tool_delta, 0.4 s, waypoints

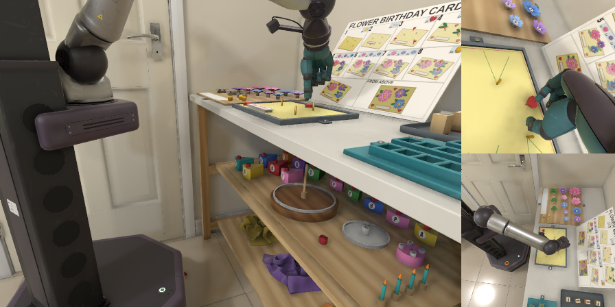R 216 74 748, 0 100 0, 39 -1 92, 17, tips 15 25 124, 15 70 125, 6 44 74, -10 40 66, -22 39 60. Base. Camera 901, 0 31 95, 100 0 0

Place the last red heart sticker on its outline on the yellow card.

R542497461500500522499t500501500i501499500m500500500r500500500l500500500 B500500500
